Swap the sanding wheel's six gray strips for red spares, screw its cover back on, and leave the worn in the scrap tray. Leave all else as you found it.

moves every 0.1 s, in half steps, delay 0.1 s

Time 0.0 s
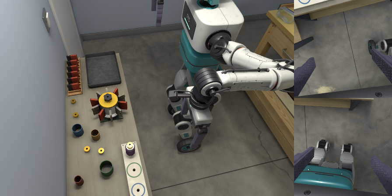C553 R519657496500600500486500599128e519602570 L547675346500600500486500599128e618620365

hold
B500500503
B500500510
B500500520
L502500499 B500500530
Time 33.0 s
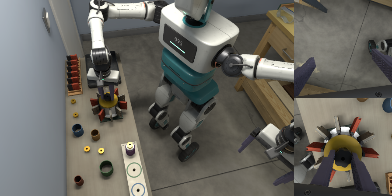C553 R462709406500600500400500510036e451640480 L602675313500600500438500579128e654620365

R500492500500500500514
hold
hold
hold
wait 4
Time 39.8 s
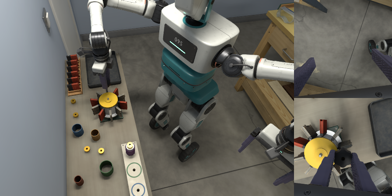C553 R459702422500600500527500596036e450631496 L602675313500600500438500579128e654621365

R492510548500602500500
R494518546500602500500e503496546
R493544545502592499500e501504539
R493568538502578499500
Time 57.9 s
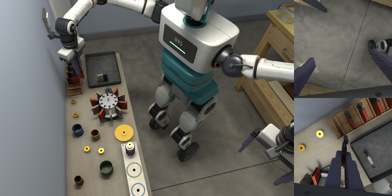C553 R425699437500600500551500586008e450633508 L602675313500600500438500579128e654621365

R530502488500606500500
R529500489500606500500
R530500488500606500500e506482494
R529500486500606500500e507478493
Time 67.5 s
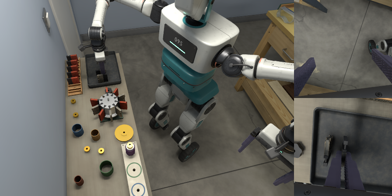C553 R447728466500600500478500597008e456647539 L602675313500600500438500579128e654621365

hold
R500500500500500500516
hold
hold
hold
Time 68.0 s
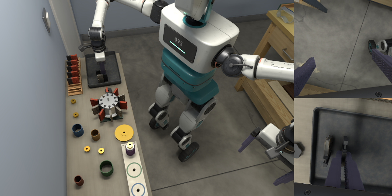C553 R447729466500600500478500597008e456647539 L602675313500600500438500579128e654621365

hold
hold
R500498500
R500490500
R500480500
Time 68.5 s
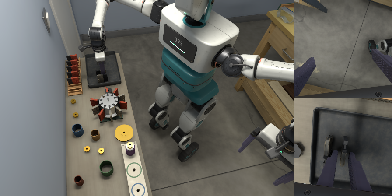C553 R447728466500600500478500597024e456647539 L602675313500600500438500579128e654621365

R500466500
R493456497e502482499
R464452485
R431456470
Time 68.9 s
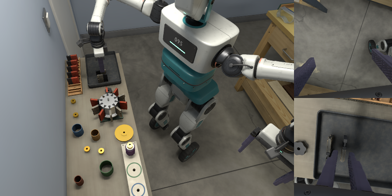C553 R446722466500600499478501597024e456645540 L602675313500600500438500579128e654621365

R408472459
R398490456
R397502454e476492428
R401506456e479496426
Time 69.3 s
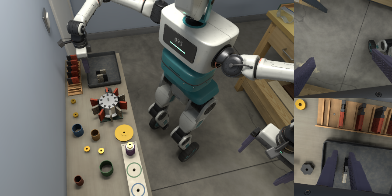C553 R425715456501600500478500597024e452642528 L602675313500600500438501579128e654621365

R422514467e485504439
R448520478e490506454
R475514490e495504477
R491504496
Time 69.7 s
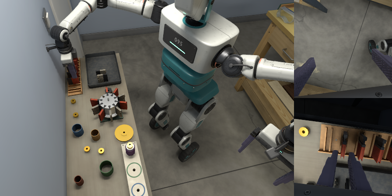C553 R411718450501600500478500597024e448642514 L602675313500600500438500579128e654621365

hold
hold
R501520502
R501536502
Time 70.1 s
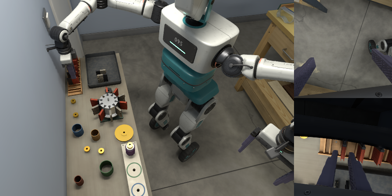C553 R410719449500600500478500597024e448642514 L602675313500600500438500579128e654621365

R501544502
R500540500
R500526500
hold
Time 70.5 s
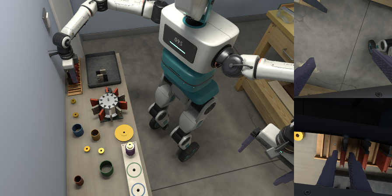C553 R410728450500600500478500597024e448645513 L602675313500600500438500579128e654621365

hold
R500500500500498500476
hold
hold
hold
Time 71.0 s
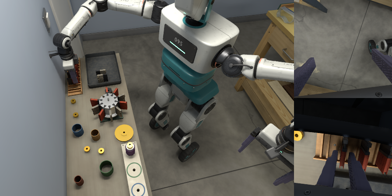C553 R410728450500600500477500597024e448646513 L602675313500600500438500579128e654621365

hold
hold
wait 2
R499490498
R499480498
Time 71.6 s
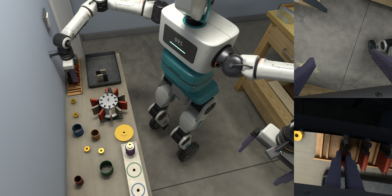C553 R410728450500600500477500597008e448646513 L602675313500600500438500579128e654621365

R500466500
R503450501500502500500
R515422502500506500500
R529404501500514500500
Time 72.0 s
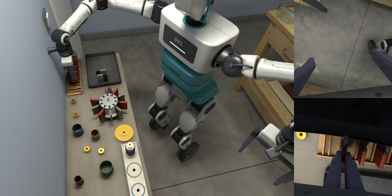C553 R410722449500600500477500597008e448643514 L602675313500600500438500579128e654621365

R538410493502546499500
R541430483502578499500e507462496
R537456476502594499500e506468491
R533476474499600498500e503478486
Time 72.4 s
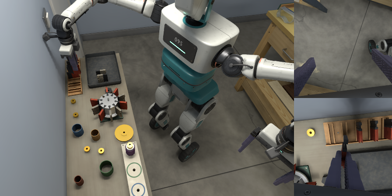C553 R418702448499600500511500599008e450635516 L602675313500600500438500579128e654621365

R529492472499602498500e502484485
R527496471500602500500
R528500473500600500500
R527500471500600500500
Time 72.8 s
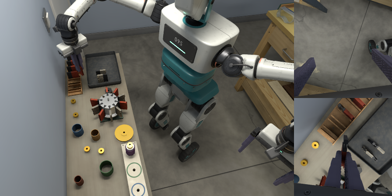C553 R424699443500600500570500571008e450631512 L602675313500600500438500579128e654621365

R525500472500602500500
R527500471498602501500e504482481
R527500471498600501500e506478480
R527498471500600500500e504482476
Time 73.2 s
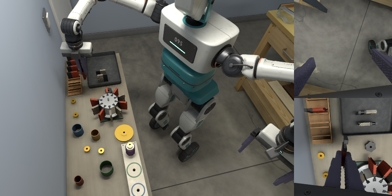C553 R431699436500600500600500493008e451628508 L602675313500600500438501579128e654621365

R527500471499602498500e504484476
R525502472500602500500e507482477
R525500472500600500500e507482474
R527498471500600500500e509480473
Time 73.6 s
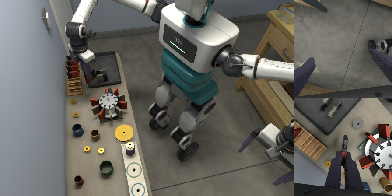C553 R437699430500600500567500426008e452624503 L602675313500600500438501579128e654621365

R528500473500602500500
R527502471500602500500
R527506471500600500500
R525512472500598500500
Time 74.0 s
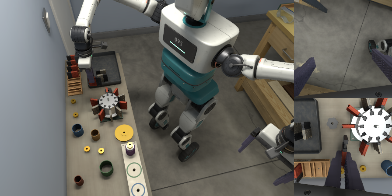C553 R443699424500600500497500400008e454620497 L602675313500600500438500579128e654621365

R521520477500584500500
R515526483500564500500
R509526492500536500500e505496485
R503520498
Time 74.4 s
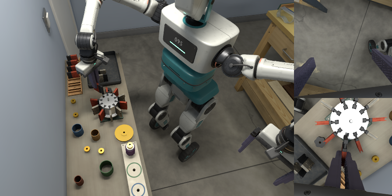C553 R447702419500600500443500418008e456618491 L602675313500600500438500579128e654621365

R500514500
R500514500
hold
hold
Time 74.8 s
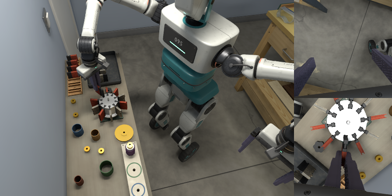C553 R448707418500600500435500424008e456619490 L602675313500600500438500579128e654621365

R500500500500502500500
hold
hold
R500520500
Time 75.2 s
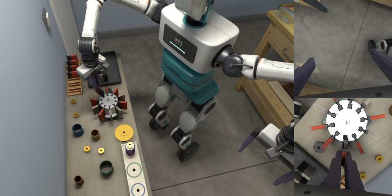C553 R448707418500600500434500425008e456619490 L602675313500600500438500579128e654621365

R500540500
R500554500
R500556500e487532494
R500544500e486534500
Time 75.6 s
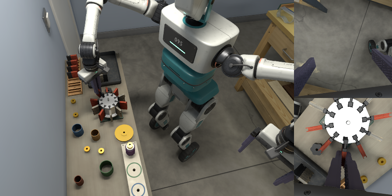C553 R448713418500600500434500425008e455622488 L602675313500600500438500579128e654621365

R500526500e489526502
R500512500e497510502
hold
hold
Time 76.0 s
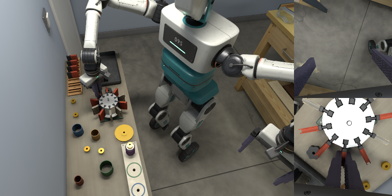C553 R448721418500600500434500425008e453627488 L602675313500600500438500579128e654621365

hold
R500504500500500500516
hold
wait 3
R500500500
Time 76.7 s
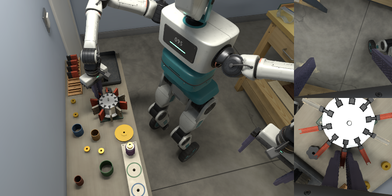C553 R448721418500600500434500425024e453627488 L602675313500600500438500579128e654621365

R500492500
R500482500
R500468500
R500452500
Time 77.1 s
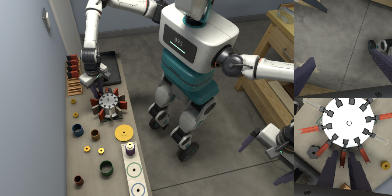C553 R448720418500600500434500425024e453626488 L602675313500600500438500579128e654621365

R498450489500480500500
R497462469500448500500
R497478454500424500500
R497492450500414500500
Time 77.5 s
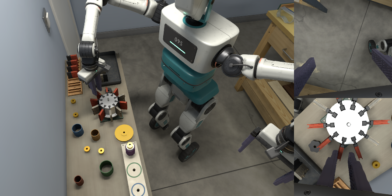C553 R447711416500600500443500418024e454624488 L602675313500600500438500579128e654621365

R496498448500414500500
R496502448500414500500
R497508450500416500500
R497518454498422501500
